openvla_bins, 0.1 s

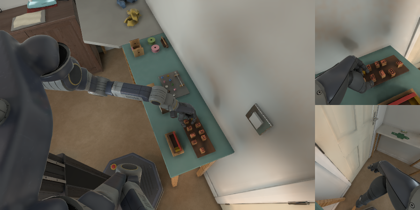R 141 370 487, 37 9 93, 51 82 -28, 96, tips 15 -12 123, 21 106 124, 4 106 125, -13 107 122, -28 104 102. L 153 91 856, 20 77 61, -94 32 -11, 14, tips 15 -26 124, 15 -67 125, 6 -43 74, -10 -40 66, -21 -39 59. Base. Camera 855, -8 -50 -86

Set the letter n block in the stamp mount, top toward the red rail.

128 128 128 128 128 128 255 128 128 128 128 128 128 128 128 128 128 128 128 128 128 128 130 132 131 128 128 129 41 128 128 128 128 128 128 128 128 128 128 128 128 128 128 128 128 128 128
